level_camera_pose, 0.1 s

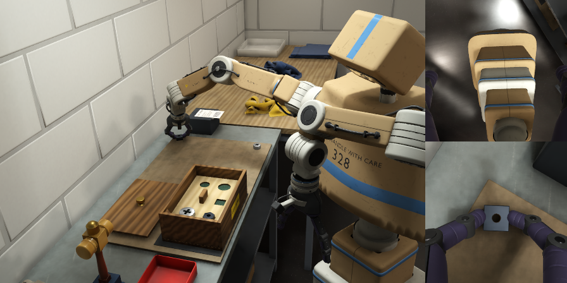R -189 785 1618, -9 86 49, 98 0 18, 21, tips 0 -19 145, 0 19 145. L 169 668 785, 0 100 0, -56 0 83, 126, tips 0 75 146, 0 -74 147. Camera 815, -3 45 89, 100 6 0
R453696654491586549598500518021t500500500i500500500 L542667446500600500444500583126t500500500i500500500

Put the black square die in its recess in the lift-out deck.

R453696654491586549598500518006t500532482i500455470
